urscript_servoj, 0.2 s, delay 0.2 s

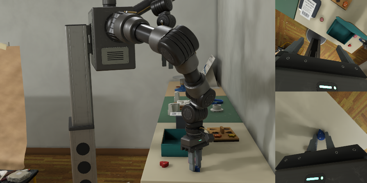R joints 68 73 -123 109 -39 -21 -3, 290 -485 19, 0 0 -100, -86 -52 0, 26. L joints 120 -7 -98 123 -64 18 -137, 315 -30 356, 0 0 -100, 0 -100 0, 110. Torso joints 860. Base. Camera -132 -1664 534, 17 97 -18, 98 -18 -4
servoj([1.1894, 1.2682, -2.1472, 1.9062, -0.6756, -0.3752, -0.0541]) # right
rq_move(196) # right
servoj([2.0902, -0.1297, -1.7058, 2.1535, -1.1114, 0.3172, -2.3896]) # left
rq_move(0) # left
set_torso([0.860])
set_base([0.000, 0.000, 0.0000])

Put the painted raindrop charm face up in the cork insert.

servoj([1.2435, 1.3178, -2.1269, 1.9784, -0.7575, -0.3839, -0.0277]) # right
rq_move(254) # right
servoj([2.0907, -0.1296, -1.7048, 2.1563, -1.1113, 0.3163, -2.3867]) # left
set_base([0.000, 0.000, 0.0005])
